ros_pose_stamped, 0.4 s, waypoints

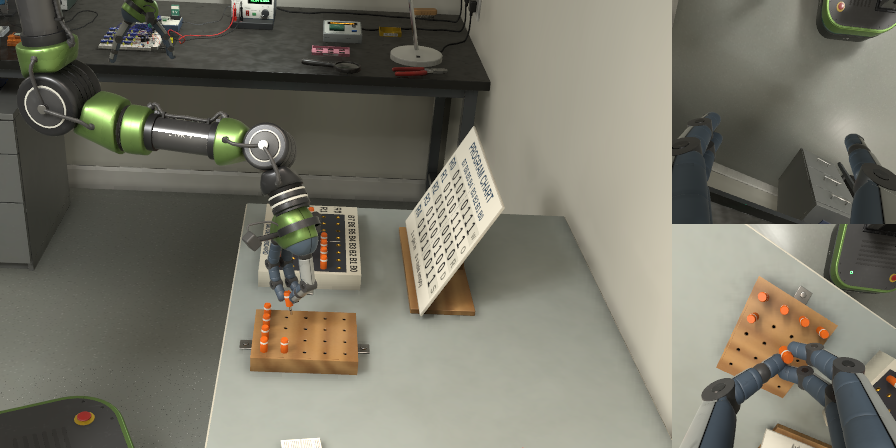R 403 -517 99, 0 0 -100, -21 98 0, 0, tips 0 -7 142, 12 12 147, -12 0 141. L 442 593 138, 0 0 -100, -100 0 0, 126, tips 0 75 145, 12 -74 147, -12 -74 147. Base. Camera -85 -1659 895, 39 79 -47, 91 -41 5
right_pose: {position: {x: 0.4025, y: -0.5169, z: 0.0989}, orientation: {x: -0.103, y: 0.995, z: -0.001, w: 0.000}}
right_gripper: {position: 0.0000}
right_thumb: {thumb_x: 0.0000, thumb_y: -0.0069, thumb_z: 0.1421}
right_index: {index_x: 0.0115, index_y: 0.0123, index_z: 0.1466}
right_middle: {middle_x: -0.0115, middle_y: 0.0003, middle_z: 0.1414}
left_pose: {position: {x: 0.4420, y: 0.5930, z: 0.1384}, orientation: {x: 0.707, y: -0.707, z: 0.000, w: 0.001}}
left_gripper: {position: 0.1261}
left_thumb: {thumb_x: 0.0000, thumb_y: 0.0752, thumb_z: 0.1454}
left_index: {index_x: 0.0115, index_y: -0.0741, index_z: 0.1465}
left_middle: {middle_x: -0.0115, middle_y: -0.0741, middle_z: 0.1465}
base: {forward: 0.0000, left: 0.0000, turn_left: 0.000}

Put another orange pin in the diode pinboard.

right_pose: {position: {x: 0.4609, y: -0.4283, z: 0.1084}, orientation: {x: -0.103, y: 0.995, z: 0.000, w: -0.001}}
right_thumb: {thumb_x: 0.0000, thumb_y: 0.0091, thumb_z: 0.1340}
right_index: {index_x: 0.0115, index_y: -0.0117, index_z: 0.1346}
right_middle: {middle_x: -0.0115, middle_y: -0.0062, middle_z: 0.1381}
left_pose: {position: {x: 0.4422, y: 0.5933, z: 0.1382}, orientation: {x: 0.707, y: -0.707, z: 0.000, w: 0.001}}
base: {forward: -0.0001, left: -0.0001, turn_left: 0.000}
